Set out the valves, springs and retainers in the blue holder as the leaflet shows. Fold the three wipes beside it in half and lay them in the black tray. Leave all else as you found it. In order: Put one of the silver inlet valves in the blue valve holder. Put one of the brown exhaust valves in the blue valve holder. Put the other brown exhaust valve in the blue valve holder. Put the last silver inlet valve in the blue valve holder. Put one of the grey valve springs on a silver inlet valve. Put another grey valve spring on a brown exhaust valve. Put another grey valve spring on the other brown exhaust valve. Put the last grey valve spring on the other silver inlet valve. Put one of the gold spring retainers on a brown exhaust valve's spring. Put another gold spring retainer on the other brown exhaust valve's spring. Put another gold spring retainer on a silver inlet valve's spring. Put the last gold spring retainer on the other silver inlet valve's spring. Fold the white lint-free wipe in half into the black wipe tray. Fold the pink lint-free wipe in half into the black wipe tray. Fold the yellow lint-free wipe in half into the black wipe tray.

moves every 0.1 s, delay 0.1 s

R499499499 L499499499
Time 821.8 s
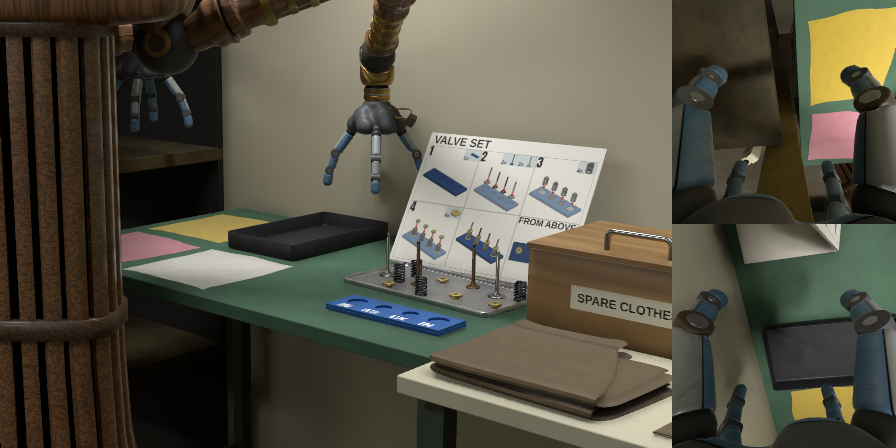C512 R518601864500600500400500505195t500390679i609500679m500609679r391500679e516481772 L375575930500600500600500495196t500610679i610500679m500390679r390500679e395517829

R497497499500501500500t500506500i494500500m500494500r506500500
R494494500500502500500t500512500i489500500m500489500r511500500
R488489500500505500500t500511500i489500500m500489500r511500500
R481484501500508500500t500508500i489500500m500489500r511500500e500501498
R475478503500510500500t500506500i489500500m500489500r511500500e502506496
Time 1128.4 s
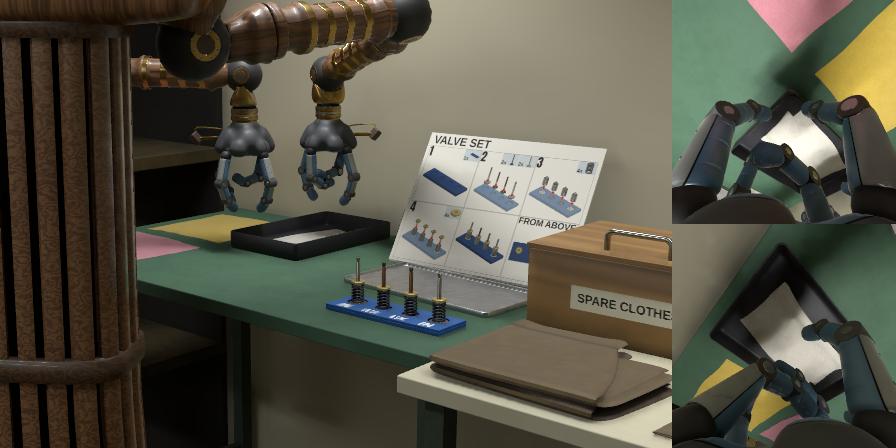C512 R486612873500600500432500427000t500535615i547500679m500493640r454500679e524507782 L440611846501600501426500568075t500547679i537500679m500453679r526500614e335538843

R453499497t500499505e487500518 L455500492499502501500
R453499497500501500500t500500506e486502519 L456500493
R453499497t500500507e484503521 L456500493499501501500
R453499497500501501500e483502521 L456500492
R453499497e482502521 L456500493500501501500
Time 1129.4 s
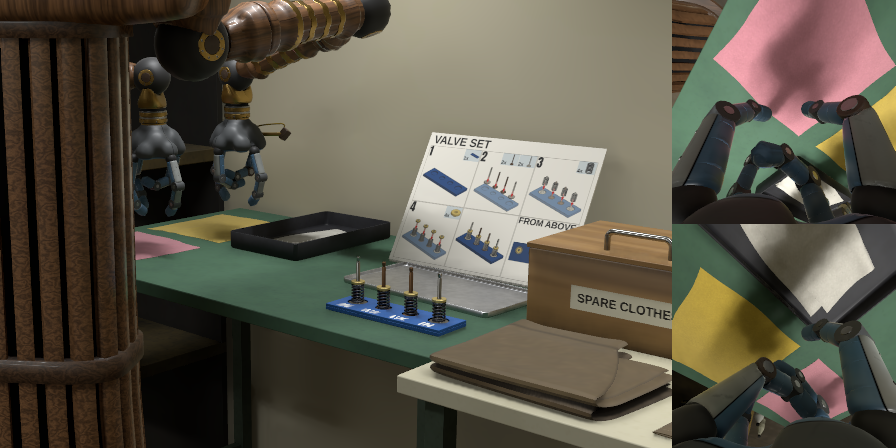C512 R434612871501600500429501429000t500534614i547500679m500493639r454500679e505506804 L391612838501600501430500571075t500547679i537500679m500453679r526500614e286540842

R453499497500501501500t500500506e473505522 L457501492
R453499497500501501500t500500507e471505522 L459501493500501501500
R457501497500501500500e471506521 L464503494
R463503497500501500500e474508518 L469505494499501501500
R471505497t500499507e479509514 L475507494
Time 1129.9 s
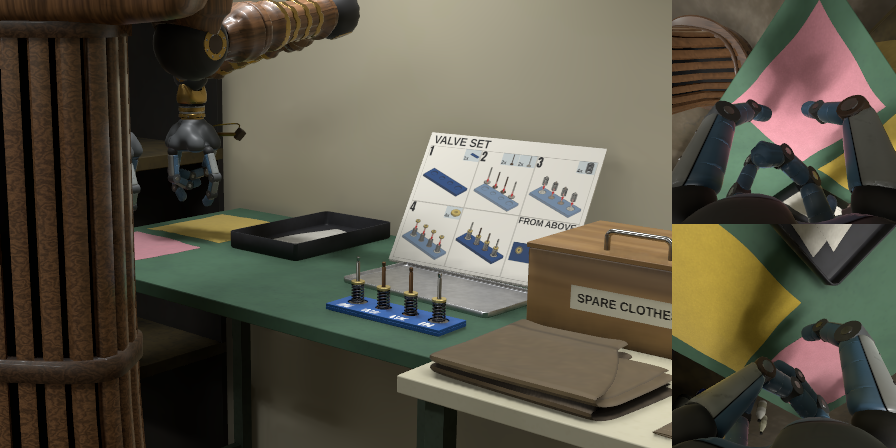C512 R411612870501600500428500431000t500535615i547500679m500493639r454500679e493507813 L372613835501600501431500572075t500547679i537500679m500453679r526500614e269540837

R477508497t500499505e483510511 L480510495
R481512497t500499504e485509509 L484512496
R484515496 L486514496
R486516496t500499505 L488516495
R489518496t500499506 L490518496
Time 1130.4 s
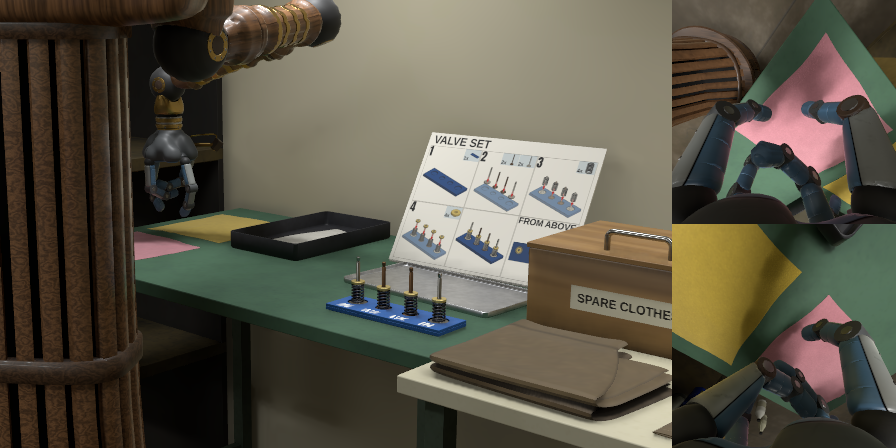C512 R398620869500600500428500431000t500535615i547500679m500493640r454500679e482512820 L361621833500600500431500572075t500547679i537500679m500453679r526500614e257544830

R491520496t500499507 L491519496
R493520496 L493518496e495505495
R494516497 L495514496e497504496
R496511497 L497509498
R499505498t500499505 L498505498
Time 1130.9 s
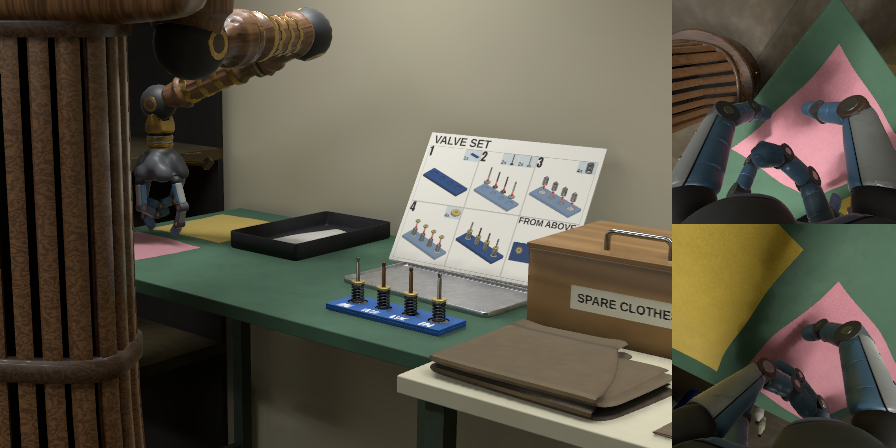C512 R394630868500600500428500431000t500535615i547500679m500493640r454500679e479519822 L357630832500600500431501572075t500547679i537500679m500453679r526500614e254548827

Rt500499504
hold
Rt500499505
Rt500499506
Rt500500507
R501500499 L501499499
R502500499 L502499499
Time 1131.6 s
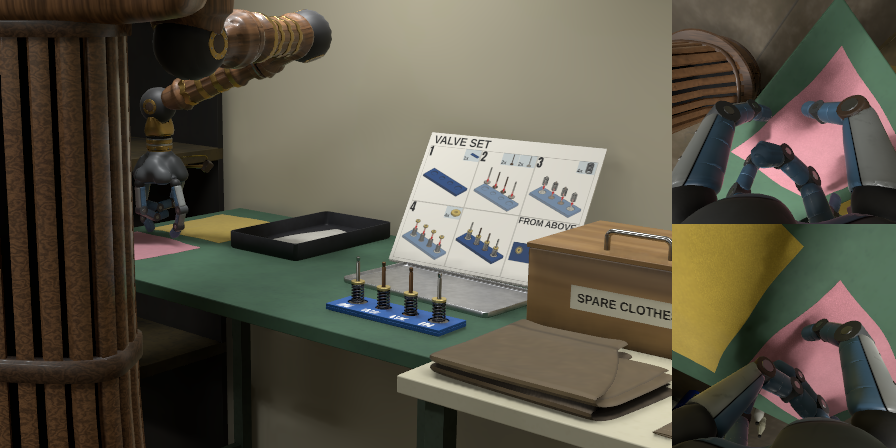C512 R394630868500600500428500431000t500535615i547500679m500493639r454500679e479519822 L357631832500600500431500572075t500547679i537500679m500453679r526500614e254548826

hold
Rt500499505
Rt500498504
hold
Rt500499505
Rt500500506
Rt500500507
hold
Rt500499507
R500500499 L500500499
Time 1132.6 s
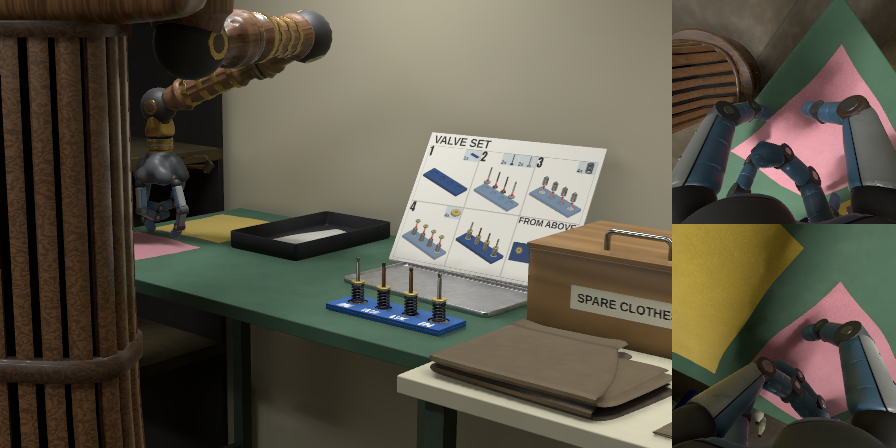C512 R395630868500600500428500431000t500535615i547500679m500493640r454500679e479519822 L357631832500600500431500572075t500547679i537500679m500453679r526500614e254548827

R500502500t500499505 L500502500
R500504500t500499504 L499503501
R500505500 L498504501
R500504500t500499505 L499504500
R500503499t500499506 L500503499
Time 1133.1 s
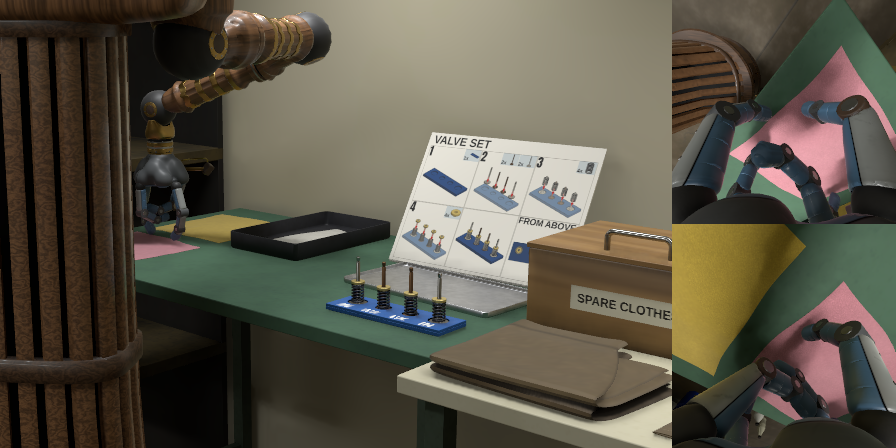C512 R395633869500600500428500431000t500535615i547500679m500493640r454500679e478521822 L356632833500600500431500572075t500547679i537500679m500453679r526500614e253549826

R500502498t500499507 L500502499
R500502499 L501502499
R500501499 L501501499
Rr499500500
Rt500499505
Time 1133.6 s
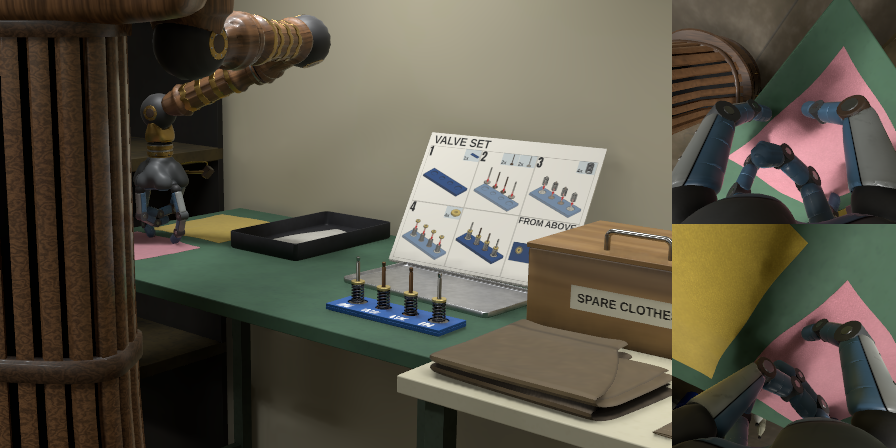C512 R394634868500600500428500431000t500535615i547500679m500493640r454500679e478522822 L356634833500600500431500572075t500547679i537500679m500453679r526500614e253550826

Rt500499504
hold
Rt500499505
Rt500499506
Rt500500507
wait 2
Lt500488500m500506501
Rt500499505
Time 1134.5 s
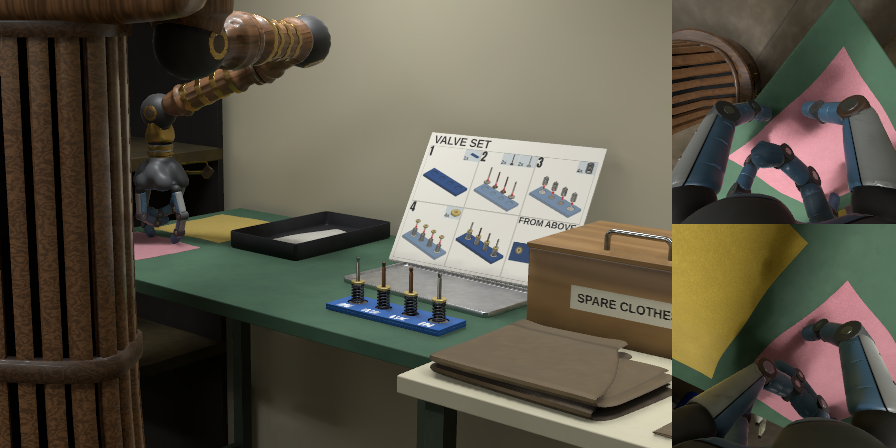C512 R394634868500600500428500431000t500535615i547500679m500493640r454500679e478522822 L356634833500600500431500572073t500545679i537500679m501453679r526500614e253550826

Rt500498504 Lm499507500
L500501500m499509499
R500500499t500499505 Lt500499500m500509499
Rt500500506
Rt500500507
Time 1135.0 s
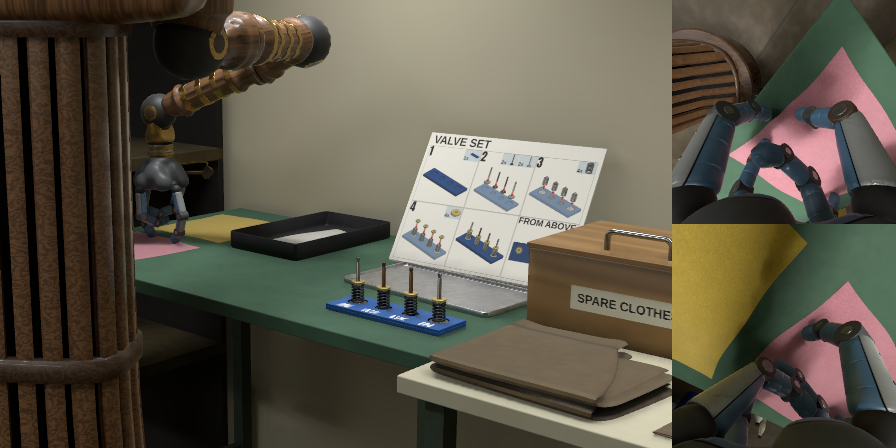C512 R394634868500600500428500431000t500535615i547500679m500493639r454500679e478522822 L357634833501600499431501572055t500535679i537500679m500461680r526500614e253550826

hold
Rt500499507
hold
Rt500499505
Rt500499504
Ri494500501r506500501
Rt500499505
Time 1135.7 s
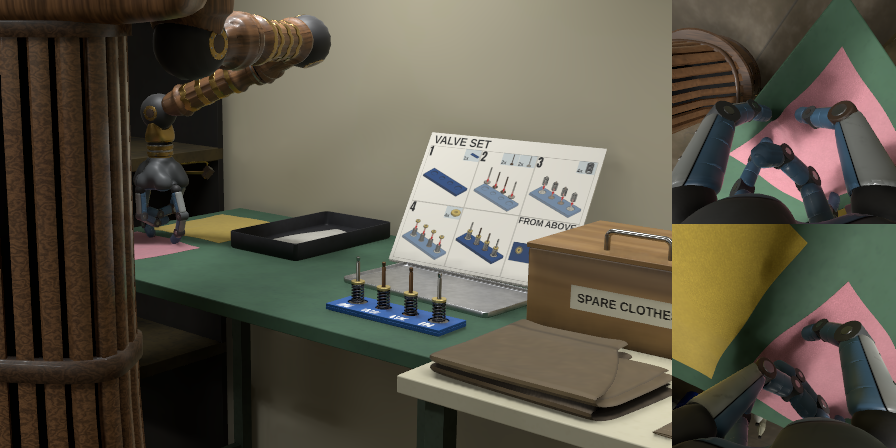C512 R394634868500600500428500431000t500535615i547500679m500493640r454500679e478522822 L356634833501600499431501572053t500535679i537500679m500463680r526500614e253550826

Rt500499506i494500501r506500501
R501501499i494500501r508501499
Rt500500507i492500499r509501499
Ri491499499
Rt500499507i489499497
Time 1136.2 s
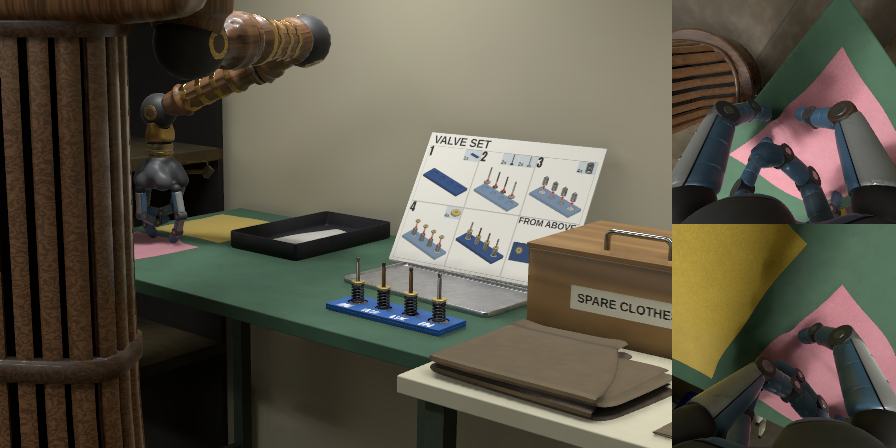C512 R395634868500600500428500431000t500535615i538500680m500493640r463500679e478522822 L357634833501600500431501572053t500535679i537500679m500463680r526500614e253550826

Rt500498504i488499496
Ri494499497r501500500
Ri502500500
Rt500499505i506500502
Rt500500506
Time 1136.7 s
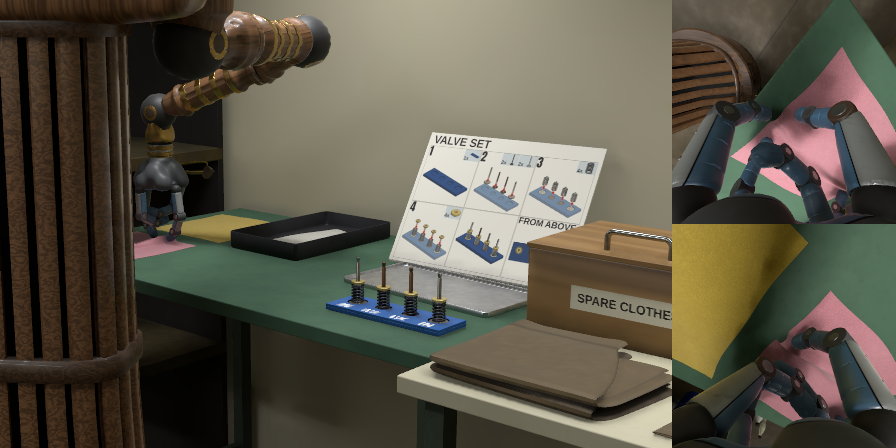C512 R394634869500600500428500431000t500534614i530500677m500493639r465500679e478522822 L356634833501600499431501572052t500535679i537500679m500463680r526500614e253550826

Rt500500507
hold
hold
Rt500499507 Lt500490500m500506501
Rt500499505
Rt500499504
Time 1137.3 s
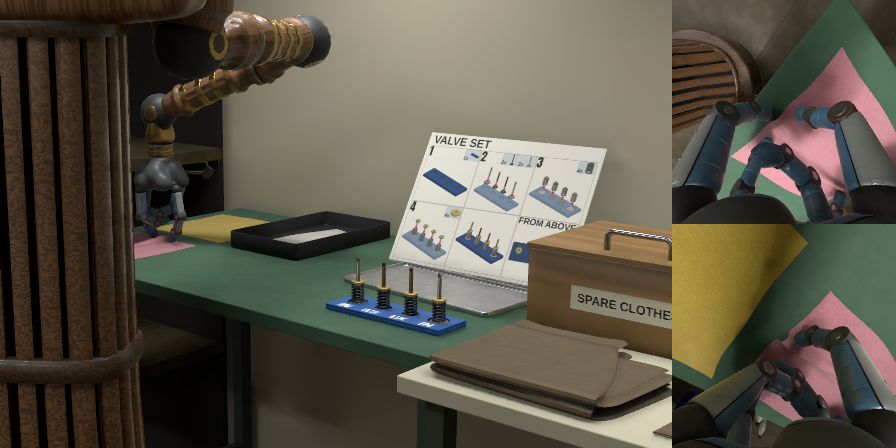C512 R394634869500600500428500431000t500535615i534500679m500493640r465500679e478522822 L357633832501600499431501572047t500530679i537500679m500464680r526500614e253550826

Lm500509499
Rt500499505 Lm500509498
Rt500499506 Lm500510498
Rt500499507 Lm500508498
hold
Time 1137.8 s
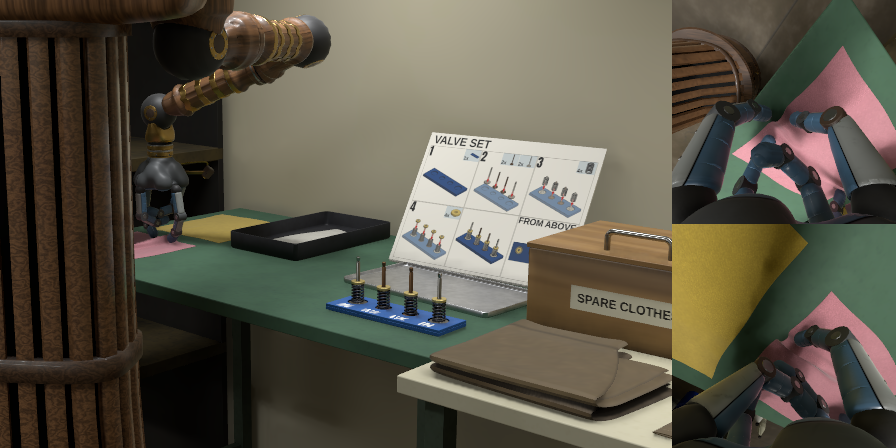C512 R395634869500600500428500431000t500535615i534500679m500493639r465500679e478522822 L357633832501600499431501572037t500525679i537500679m500468681r526500614e253550826

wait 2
Rt500499505
Rt500499504
Ri494500500r506500500
Rt500499505
Rt500499506i494500501r506500501
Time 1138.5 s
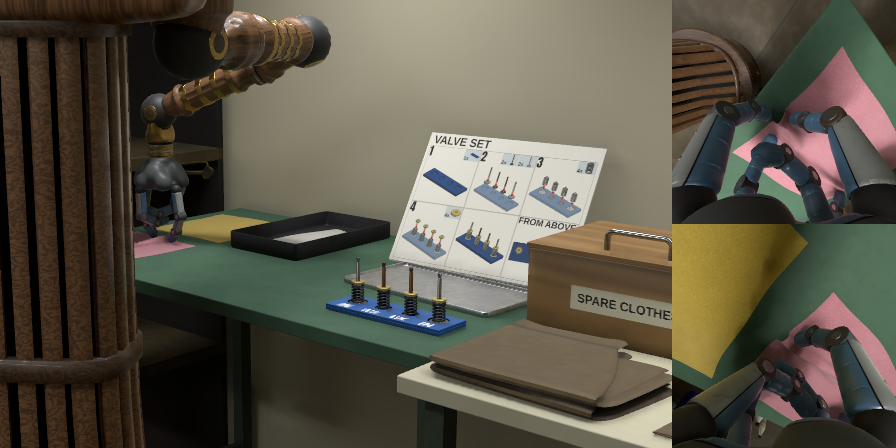C512 R394634869500600500428500431000t500535614i532500679m500493640r466500679e478522822 L357634833501600499431501572033t500525679i537500679m500472680r526500614e253550826

Rt500500507i494500500r507500500
Rr508500499
hold
hold
Rt500499505
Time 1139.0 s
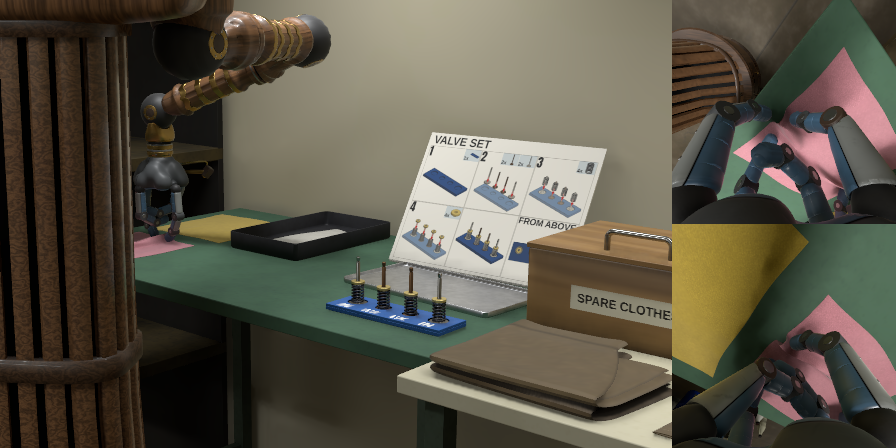C512 R394634869500600501428500431000t500535615i525500679m500493640r471500680e478522822 L357634833501600499431501572033t500525679i537500679m500473680r526500614e253550826

Rt500498504m500494490
hold
Rt500499505
Rt500499506m500494490
Rt500500507
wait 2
R501499498t500499507 L500499499
R501498498499500499500t500498505m500494491 L500498499500500500500
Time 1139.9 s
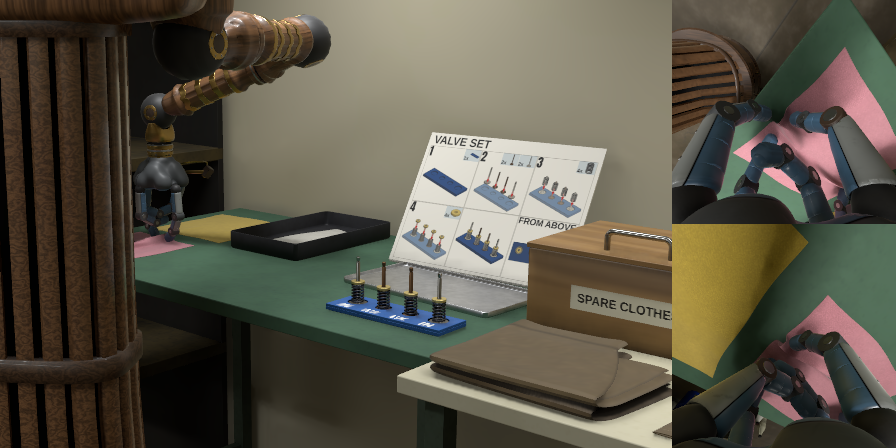C512 R394634869500600500428500431000t500535615i525500679m500494640r472500680e478522822 L356633833501600499431501572033t500525679i537500679m500473680r526500614e253550826

R500496499e494496503 L500497499
R500495499499500499500e494495503 L500496499500500499500
R500497499t500499505e495501502
Rt500499506m500494490
Rt500499507
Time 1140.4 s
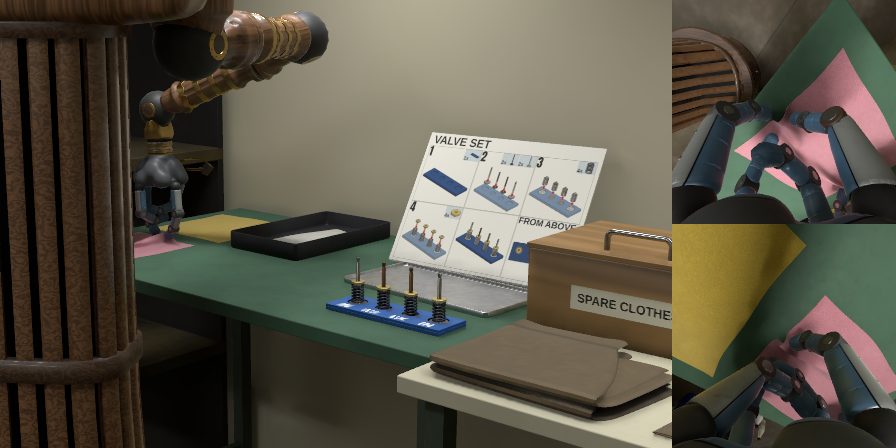C512 R394632868501600499428500431000t500535614i524500679m500493639r475500679e477520823 L356632833502600499431502572031t500525679i537500679m500475679r526500614e252550825

hold
Rt500499507 Lt500505500
Lt500509499
Rt500499505 Lt500509499
Rt500499504m500494490 Lt500510499
Lt500512500
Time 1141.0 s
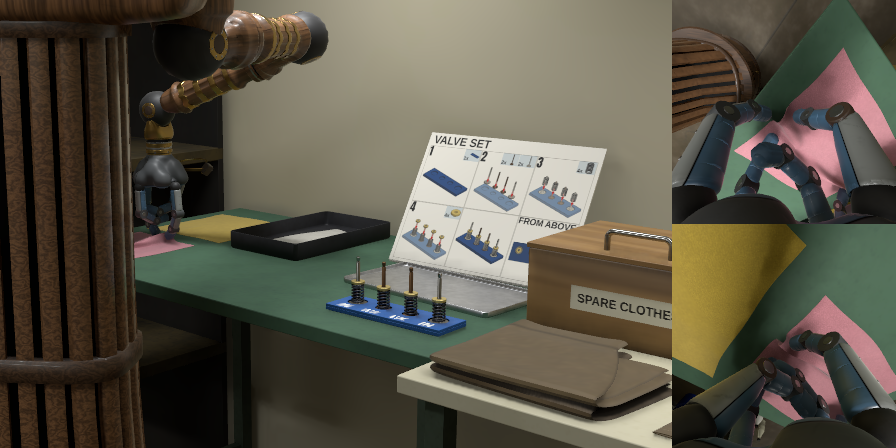C512 R394633869501600499428500431000t500535615i524500679m500493640r475500679e477520823 L356632833502600499431502572040t500534678i537500679m500475679r526500614e252550825

Rt500499505 Lt500514501
Rt500499506 Lt500511501
Rt500499507 Lt500506501
hold
Rt500499507
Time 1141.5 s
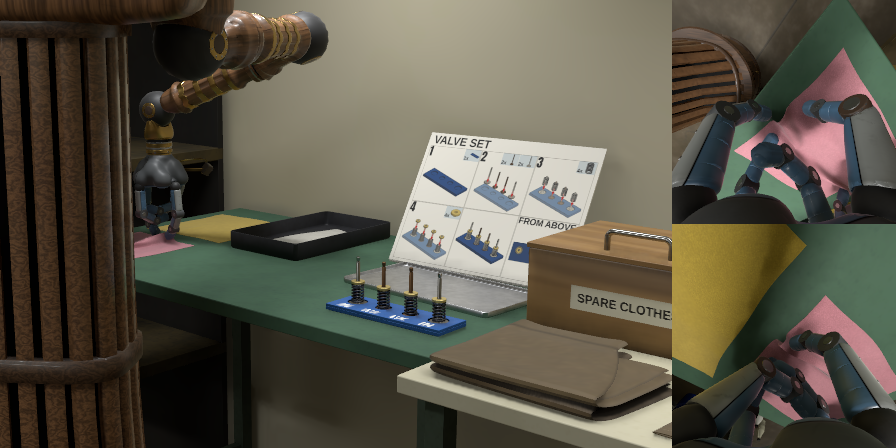C512 R394633869501600499428500431000t500535615i524500679m500493639r475500679e477520823 L356632833502600499431502572055t500550679i537500679m500475679r526500614e252550825

hold
Rt500499505
Rt500499504
Rr494500500
Rt500499506
hold
Rt500499507r494500500
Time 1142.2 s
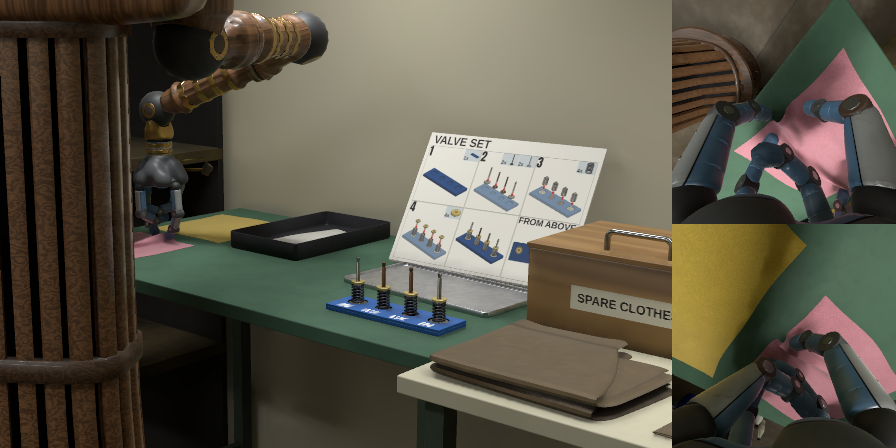C512 R394633869501600499428500431000t500535615i524500679m500493639r470500679e477520823 L356632833502600499431502572056t500550679i537500679m500475679r526500614e252550825

Rr494500499
Rr494500499
Rt500499507r494500499
Rt500499505r492500500
Rr492500501
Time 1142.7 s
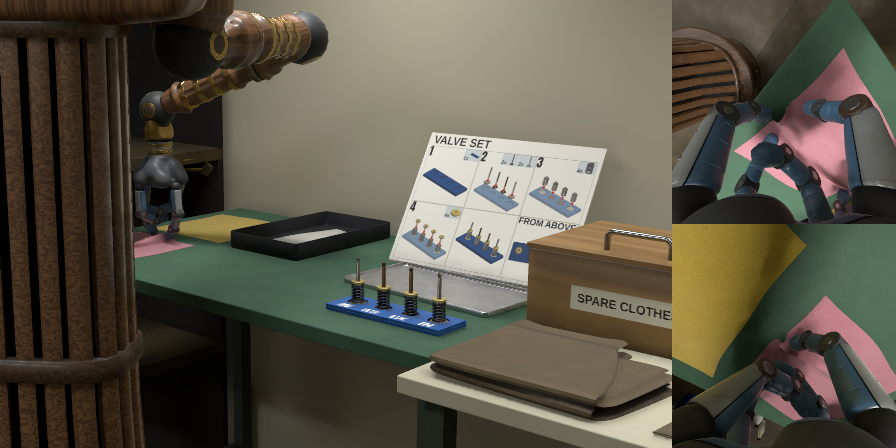C512 R394633869501600499428500431000t500535615i524500679m500493640r462500678e477520823 L356632833502600499431502572056t500550679i537500679m500475679r526500614e252550825

Rr491500501
Rr492500501
Rt500499506
Rt500499507
hold
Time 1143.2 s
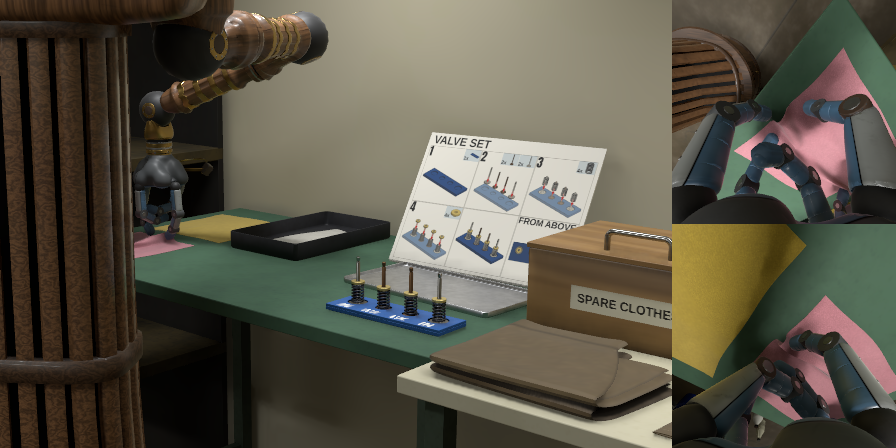C512 R394633869501600499428500431000t500535615i524500679m500493639r451500679e477520823 L356632833502600499431502572056t500550679i537500679m500475679r526500614e252550825

hold
hold
Rt500499505
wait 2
L501500499
R501500499t500499506
R501501499t500499507 L501501499
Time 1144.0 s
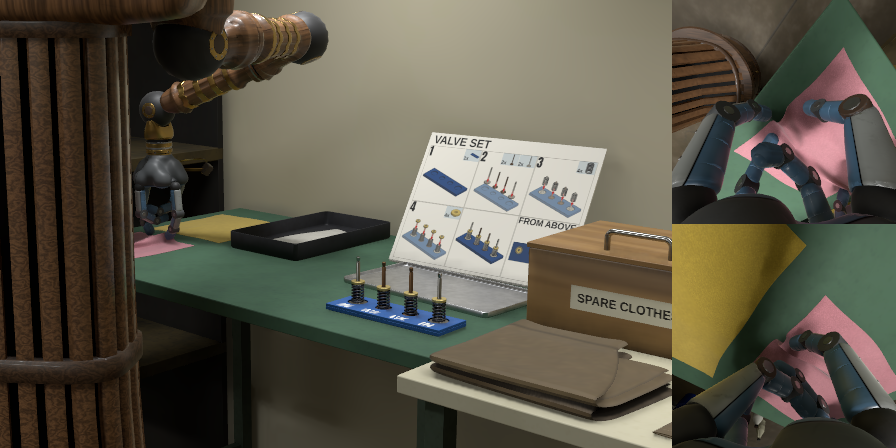C512 R394633869501600499428500431000t500535615i524500679m500493639r450500679e477520823 L356633833502600499431502572056t500550679i537500679m500475679r526500614e252550825

R500502499 L500501499
L500501499
R500501499
Rt500499505 L501500499
hold
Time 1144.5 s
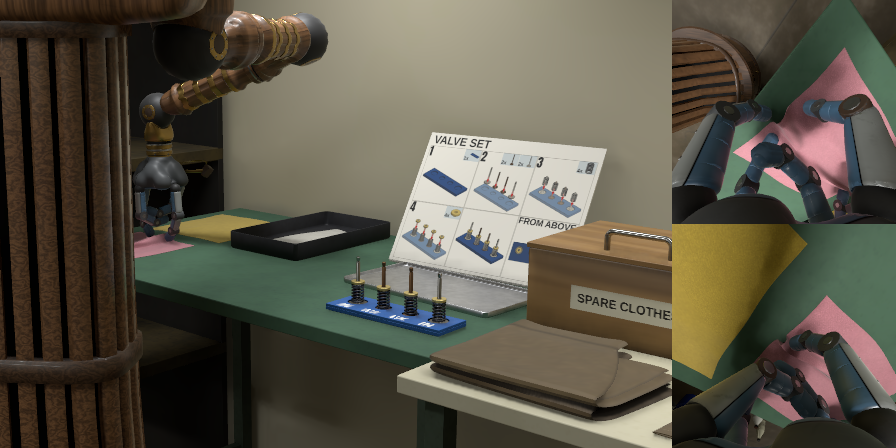C512 R394634869501600499428500431000t500535615i524500679m500493640r451500679e477521823 L357633833502600499431502572056t500550679i537500679m500475679r526500614e253550825

hold
L500500499t500497500
Rt500499506 Lt500488500
Rt500499507 Lt500488500
hold
L501500498
Lt500497499
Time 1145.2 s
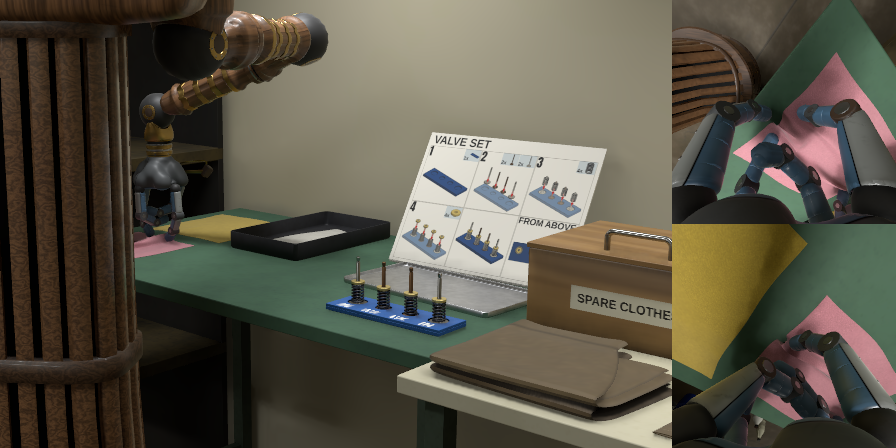C512 R394634869501600499428500431000t500535615i524500679m500493640r451500679e477521823 L356634833501600499431501572045t500539679i537500679m500475679r526500614e253550825

Rt500499505
Lt500499500
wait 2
Rt500499506r507500501
Rt500499507
Rr507500500
Rr509500499
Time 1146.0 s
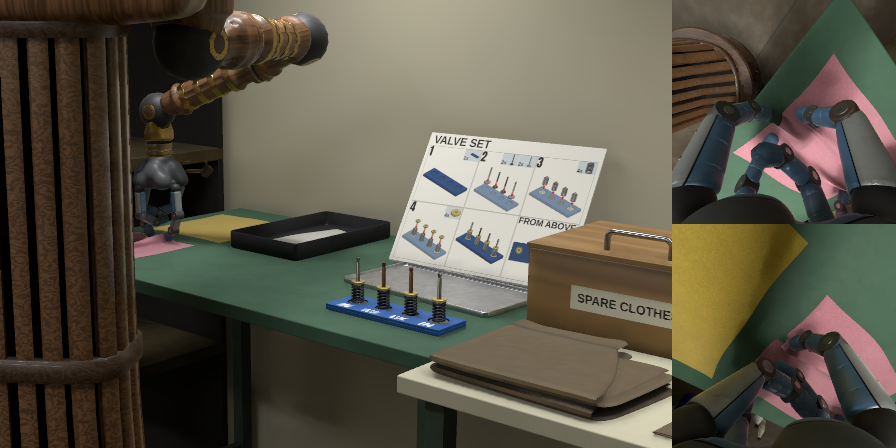C512 R394633869501600499428500431000t500535615i524500679m500493639r452500680e477521823 L356634832502600499431502572043t500537679i537500679m500475679r526500614e253550825

Rr509500499
Rt500499505 Lt500500499
R501500498
hold
Lt500500501
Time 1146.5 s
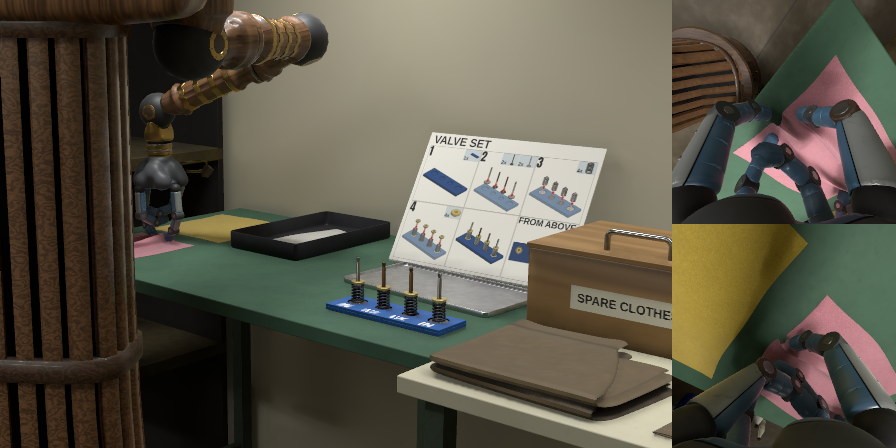C512 R394634869501600499428500431000t500535615i524500679m500493640r461500679e477521823 L356634833502600499431502572043t500537678i537500679m500475679r526500614e253550825

Rt500499506
Rt500499507
hold
Lt500489500
Lt500492501
Rt500499505 Lt500492502
Lt500488498
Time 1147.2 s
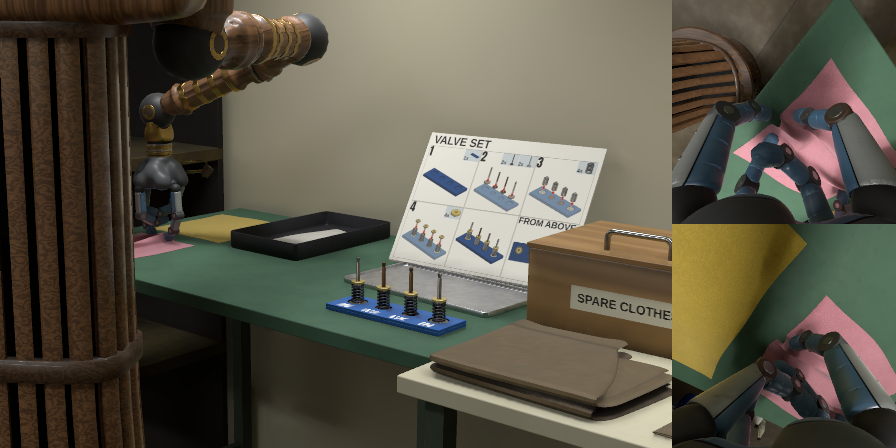C512 R394634869501600499428500431000t500535615i524500679m500493640r462500679e477521823 L356633833501600499431501572036t500530680i537500679m500475679r526500614e253550825

Lt500486496
Lt500490494
Rt500499506 Lt500503499
Rt500499507 Lt500509502
Lt500509503
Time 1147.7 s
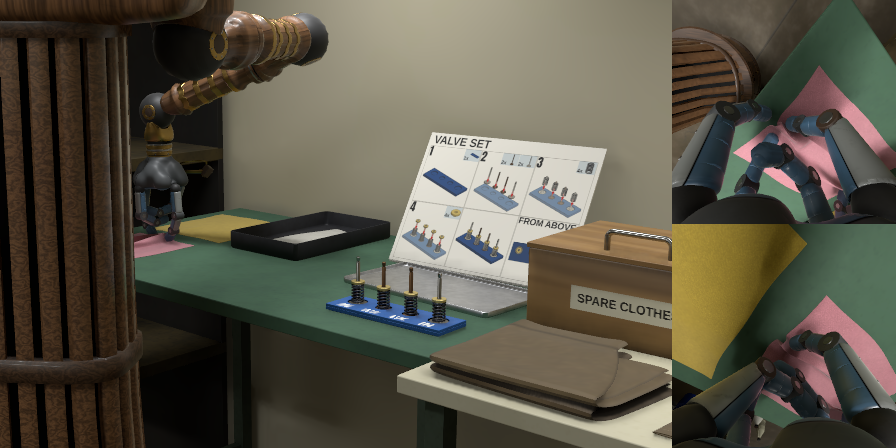C512 R394634869501600499428500431000t500535615i524500679m500493639r462500679e477521823 L356634833502600499431502572026t500520677i537500679m500475679r526500614e253550825

hold
hold
Rt500499505r506500501
Rt500498504
Rr507500500
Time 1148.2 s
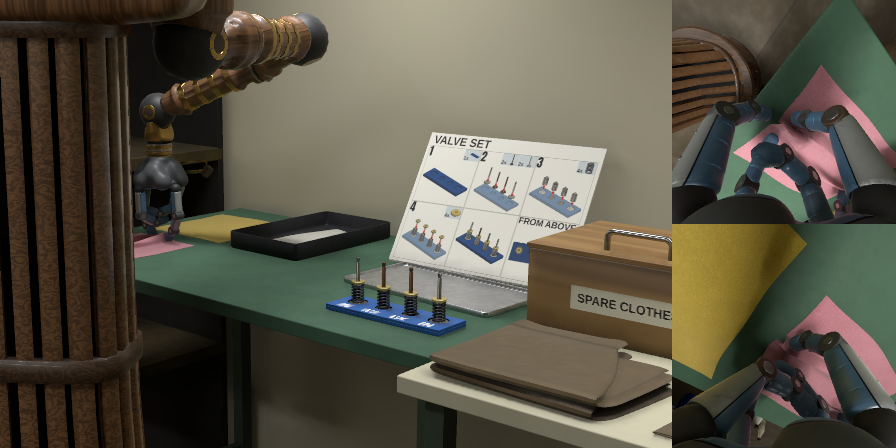C512 R394633869501600499428500431000t500535615i524500679m500493640r463500680e477521823 L356634833502600499431502572033t500527679i537500679m500475679r526500614e253550825

Rt500499505r509500498
Rt500499506r509500498
Rt500500507
Rr504500499
hold
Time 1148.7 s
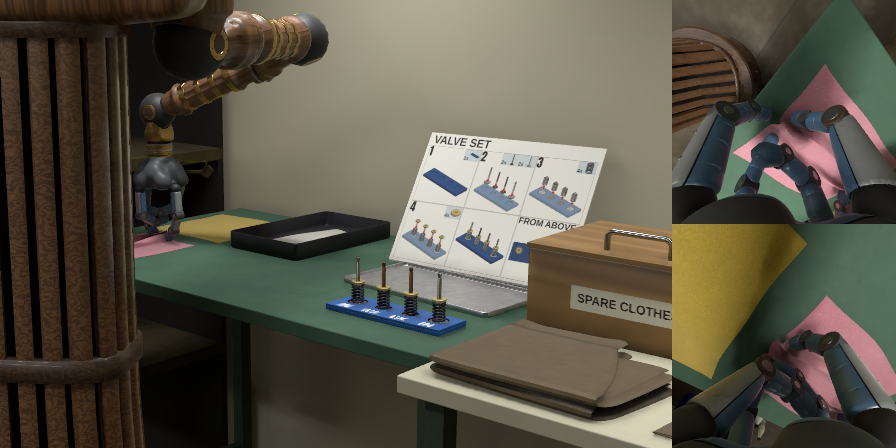C512 R394634868501600499428500431000t500535615i524500679m500493639r472500679e477521823 L356634833502600499431502572033t500527679i537500679m500475679r526500614e253550825

Rt500499507
Rt500498505m500494491
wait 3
R501500499501500501500t500499506m500494490 L501500499500500501500
Rt500499507
hold
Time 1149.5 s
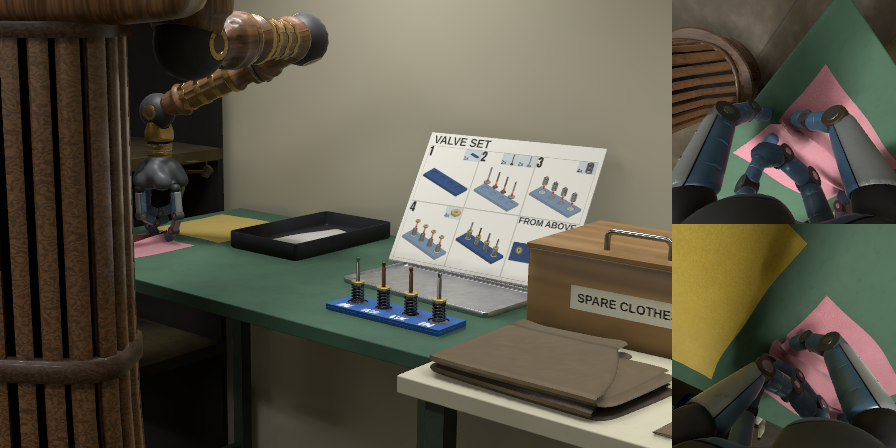C512 R394634869501600499428500431000t500535615i524500679m500493640r472500679e478521822 L356634833501600499431501572033t500527679i537500679m500475679r526500614e253550826

Rt500499507
hold
Rt500499505 Lt500509499m500494500
Rt500499504m500494490 Lt500508498
Lt500508498
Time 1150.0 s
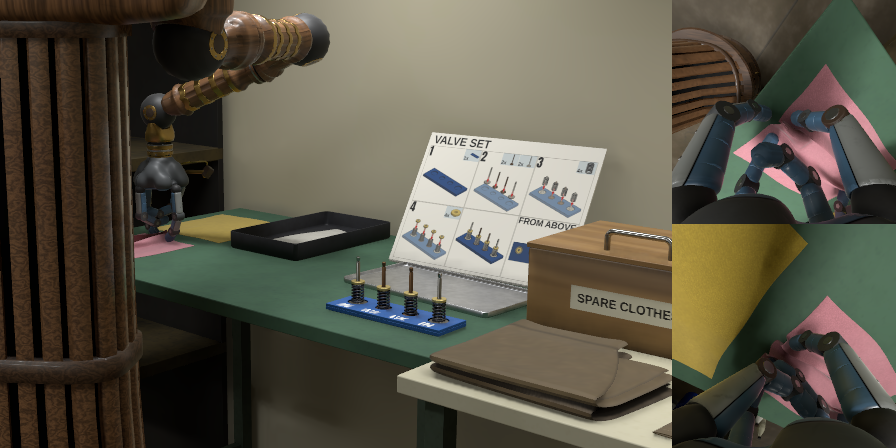C512 R395634869500600500428500431000t500535615i524500679m500493640r472500679e478521822 L356634833501600499431501572035t500529679i537500679m500475679r526500614e253550826

Rt500499505 Lt500512500m500494499
Rt500499506 Lt500515501m500494499
Rt500499507 Lt500512502m500494499
L500499499m500493500
Rt500499507 Lm500492500
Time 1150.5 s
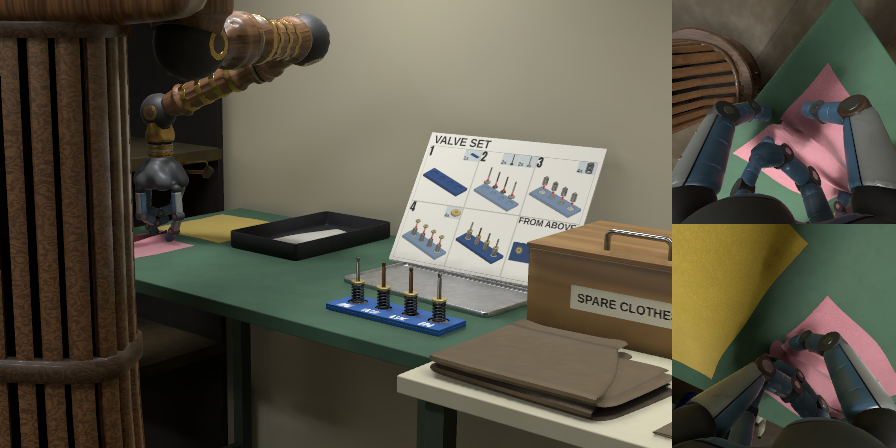C512 R395634869500600500428500431000t500535615i524500679m500493639r472500679e478521822 L357634833501600499431501572063t500548678i537500679m500466678r526500614e253550826

Lm500492501
Rt500499505 Lm500491501
Lm500491501
hold
hold
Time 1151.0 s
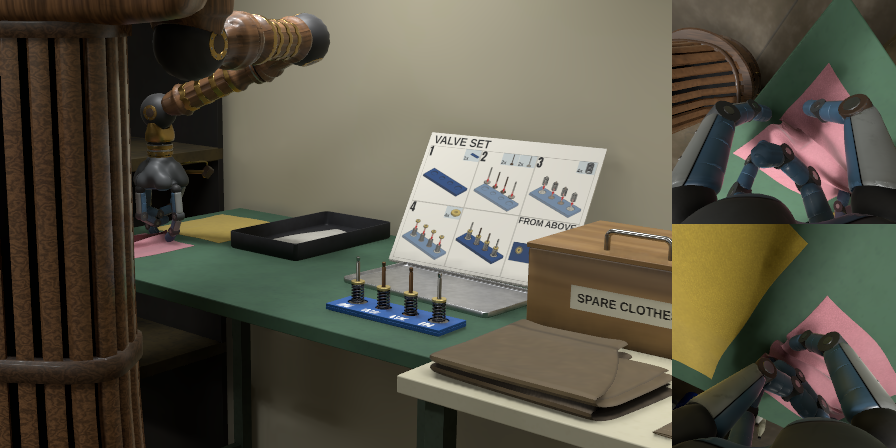C512 R395634869500600500428500431000t500535615i524500679m500493640r472500679e478521822 L356634833501600499431501572078t500550679i537500679m500452679r526500614e253550826

Rt500499506i506500500r494500500
Rt500499507
Rr494500499
Ri506500499r494500499
Ri506500499r494500499
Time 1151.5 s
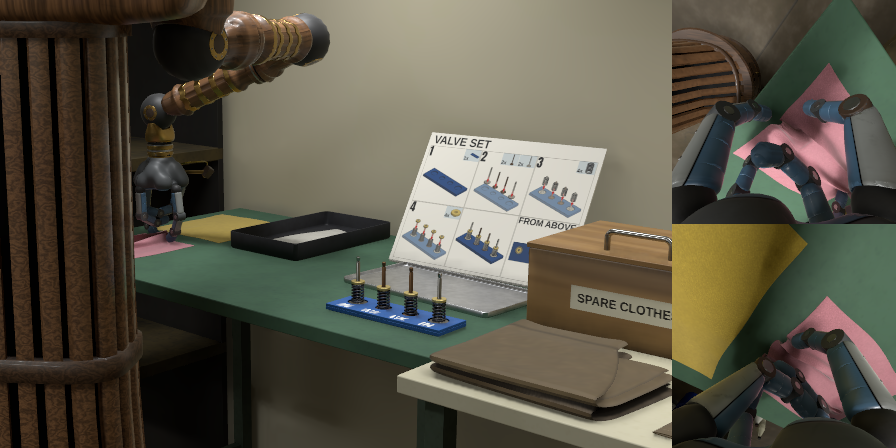C512 R395634868500600500428500431000t500535615i530500679m500493640r467500678e478521822 L356634833501600499431501572080t500550679i537500679m500450679r526500614e253550826

Rt500499504i506500499r493500500
Ri507500500r491500501
Ri508500500r491500501
Rt500499506i509500501r491500501
Ri509500501
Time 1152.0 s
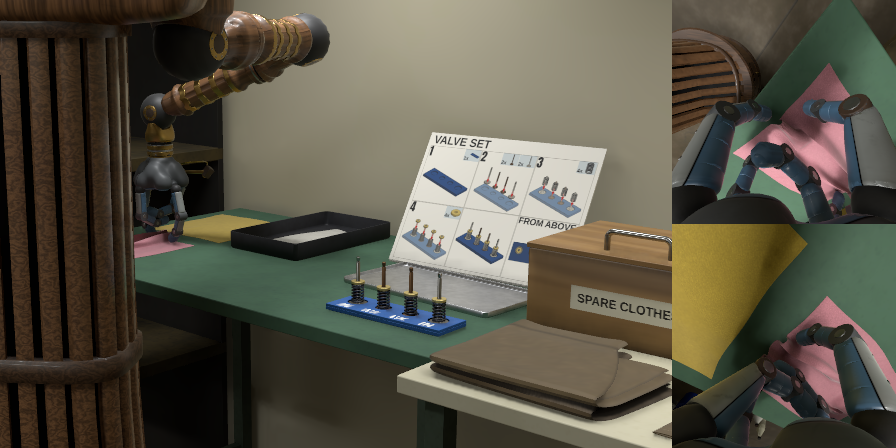C512 R395634868500600500428500431000t500535615i540500678m500493640r456500678e478521822 L356634833501600499431501572080t500550679i537500679m500450679r526500614e253550826

Rt500499507i508500501r496500500
Rr498500500
hold
hold
Rt500499504
